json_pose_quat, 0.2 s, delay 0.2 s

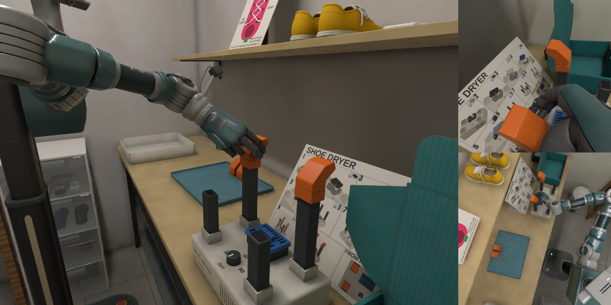R 458 -469 300, 69 14 -71, 10 -99 -10, 53, tips 16 13 125, 24 80 125, 6 81 125, -10 42 58, -22 40 52. Base. Camera 93 -1032 497, 45 84 -30, 88 -48 -1
{"arm": {"position": [0.458, -0.469, 0.300], "rotation": [0.064, -0.925, -0.026, -0.373], "gripper": 0.053, "thumb": [0.016, 0.013, 0.125], "index": [0.024, 0.080, 0.125], "middle": [0.006, 0.081, 0.125], "ring": [-0.010, 0.042, 0.058], "little": [-0.022, 0.040, 0.052]}, "base": [0.000, 0.000, 0.000]}

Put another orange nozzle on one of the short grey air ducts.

{"arm": {"position": [0.459, -0.470, 0.314], "gripper": 0.055, "thumb": [0.015, 0.012, 0.124], "index": [0.024, 0.081, 0.125], "middle": [0.006, 0.082, 0.125], "ring": [-0.010, 0.040, 0.066], "little": [-0.021, 0.039, 0.057]}}
